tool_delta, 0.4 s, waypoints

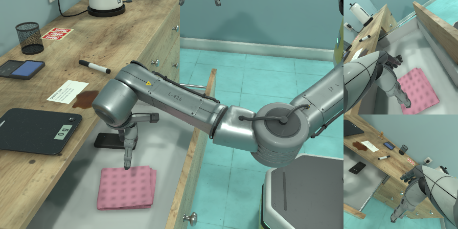R 91 372 1196, 0 100 0, -97 0 22, 104, tips 9 -10 133, 25 112 135, 7 113 135, -11 113 131. L -114 630 738, 1 100 -8, 5 -8 -100, 104, tips 9 10 133, 25 -112 135, 6 -113 135, -11 -113 131. Camera 767, 0 57 82, 100 1 0

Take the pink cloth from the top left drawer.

R500500500 L501499507500500500500
